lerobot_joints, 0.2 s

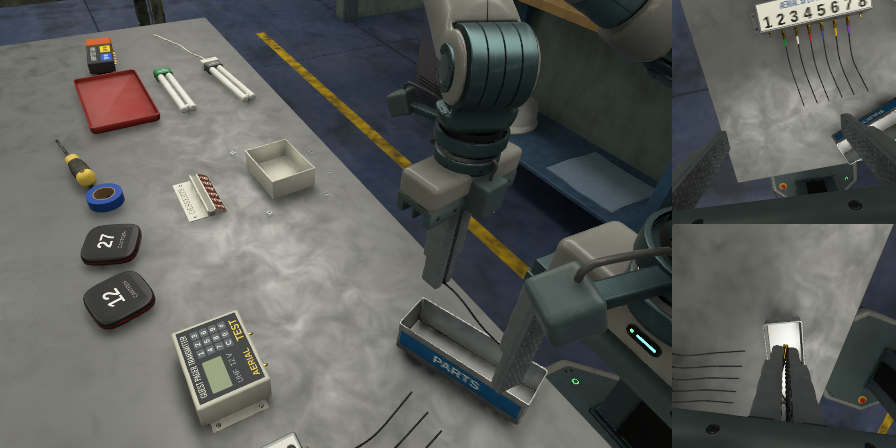R joints 123 33 -121 116 -70 68 -30, 528 -155 138, 0 0 -100, -98 -21 0, 5. L joints 105 26 -87 96 -76 98 -108, 595 94 221, 0 0 -100, 0 -100 0, 128. Torso joints 657. Camera 821 158 569, -33 -68 -66, -91 42 3
{"right_j1.pos": 122.9, "right_j2.pos": 32.5, "right_j3.pos": -121.2, "right_j4.pos": 116.2, "right_j5.pos": -69.6, "right_j6.pos": 68.4, "right_j7.pos": -30.0, "right_grip.pos": 4, "left_j1.pos": 104.7, "left_j2.pos": 26.2, "left_j3.pos": -86.5, "left_j4.pos": 96.3, "left_j5.pos": -75.8, "left_j6.pos": 98.3, "left_j7.pos": -108.4, "left_grip.pos": 100, "t1.pos": 657.2}

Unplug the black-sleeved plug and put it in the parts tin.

{"right_j1.pos": 120.4, "right_j2.pos": 32.2, "right_j3.pos": -122.5, "right_j4.pos": 116.8, "right_j5.pos": -72.8, "right_j6.pos": 66.3, "right_j7.pos": -28.5, "right_grip.pos": 0, "left_j1.pos": 104.7, "left_j2.pos": 26.2, "left_j3.pos": -86.5, "left_j4.pos": 96.3, "left_j5.pos": -75.8, "left_j6.pos": 98.3, "left_j7.pos": -108.4, "left_grip.pos": 100, "t1.pos": 657.2}
